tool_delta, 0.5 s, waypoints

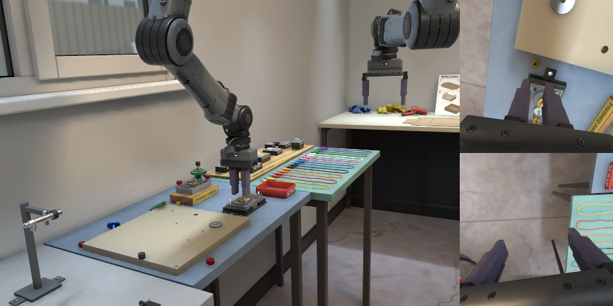R 453 140 1259, 0 100 0, -92 0 40, 94. L 10 361 1150, -1 100 0, -89 -1 45, 22. Base. Camera 1239, -1 21 98, 100 6 0

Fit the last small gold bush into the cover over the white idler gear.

R500500500500500500500 L524495542500500509500 B500500500
